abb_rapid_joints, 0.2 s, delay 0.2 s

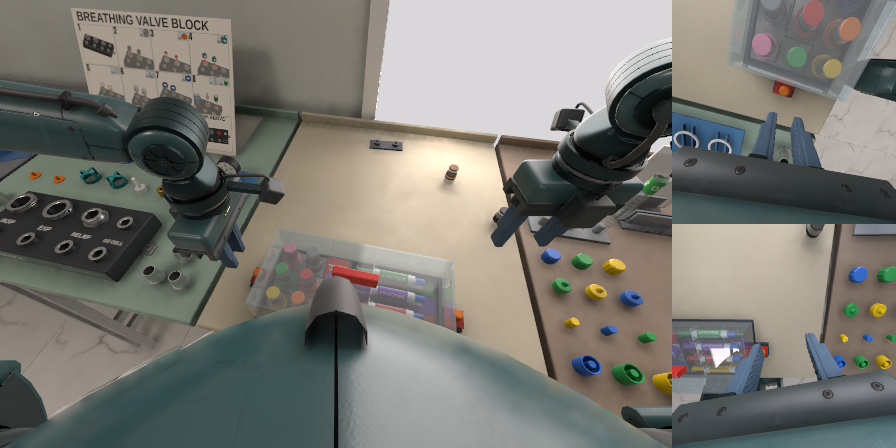R joints 84 71 -75 132 -85 98 61, 328 -265 996, 0 0 -100, 2 -100 0, 53. L joints 111 46 -116 131 95 -73 -18, 332 162 945, 0 1 -100, -99 14 0, 19. Torso joints 390. Base. Head 0 52. Camera 105 0 1311, 62 0 -79, 0 -100 0
T_ROB_R: MoveAbsJ [83.9,71.1,-74.6,132.4,-84.9,98.2,60.6], vmax, fine, tool0;
T_ROB_R: g_MoveTo 53.0;
T_ROB_L: MoveAbsJ [111.4,46.2,-116.2,130.7,94.8,-73.1,-17.7], vmax, fine, tool0;
T_ROB_L: g_MoveTo 19.1;
Set_torso [390.4];
Set_base [0.0,0.0,0.0];
Set_head [0.0,52.0];

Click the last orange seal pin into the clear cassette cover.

T_ROB_R: MoveAbsJ [83.9,71.1,-74.6,132.3,-84.9,98.2,60.5], vmax, fine, tool0;
T_ROB_R: g_MoveTo 59.8;
T_ROB_L: MoveAbsJ [119.5,66.3,-115.6,132.7,100.1,-83.9,-17.4], vmax, fine, tool0;
T_ROB_L: g_MoveTo 60.1;
Set_head [0.0,51.8];
